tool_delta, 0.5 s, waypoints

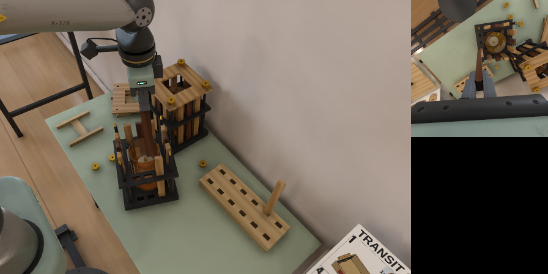R -105 505 495, 1 100 0, -22 0 98, 11. Base. Camera 985, 5 78 62, 100 -6 0

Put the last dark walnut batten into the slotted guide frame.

R514509688500501495489 B500500500
